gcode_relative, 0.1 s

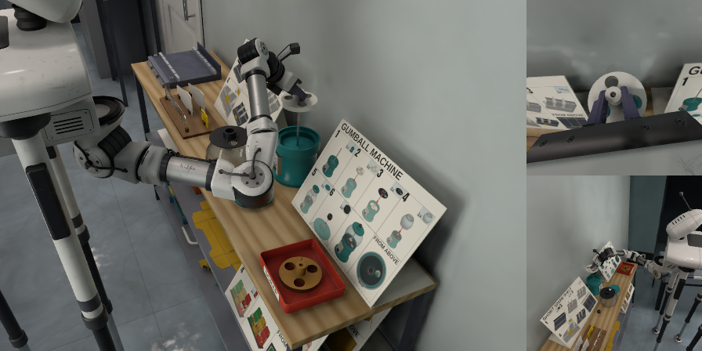R 807 93 294, 71 12 -70, 17 -99 1, 24. Camera 197 -964 909, 34 72 -60, 91 -42 0

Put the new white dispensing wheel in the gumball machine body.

G91 G1 X0.2 Y-0.2 Z-21.3 A0.0 B0.0 C0.0 S0.1
